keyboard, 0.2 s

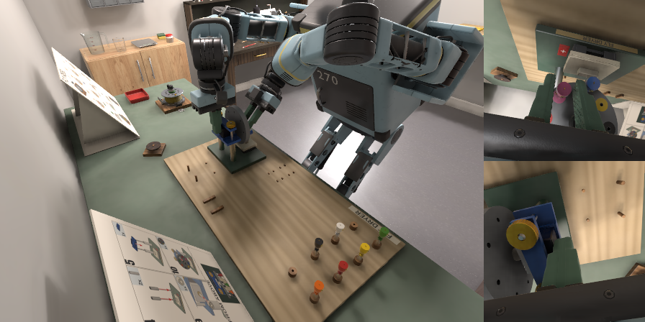R -85 387 615, 0 100 0, -83 0 -56, 0. L 0 432 712, -58 71 -39, 56 0 -83, 23. Base. Camera 522, -2 64 77, 100 3 0

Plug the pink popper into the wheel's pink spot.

L> z4
